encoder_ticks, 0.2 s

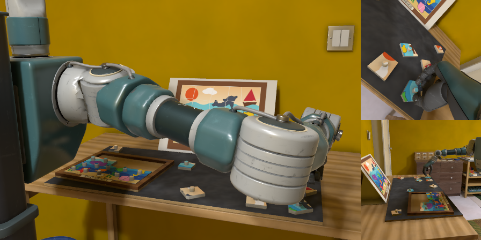R joints 105 119 -111 108 92 -50 -21, 331 -516 49, -1 0 -100, 99 13 -1, 22, tips 15 28 124, 23 65 126, 6 66 125, -10 40 66, -21 39 60. Torso joints 604. Base. Camera -539 -505 432, 92 31 -23, 31 -95 -2
3246,3401,781,3282,3100,1479,1809,22,15,28,124,23,65,126,6,66,125,-10,40,66,-21,39,60,604,0,0,2048

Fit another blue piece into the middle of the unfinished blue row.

3243,3395,759,3274,3099,1504,1803,13,15,32,124,23,59,126,6,61,125,-10,40,65,-21,39,60,604,0,0,2048
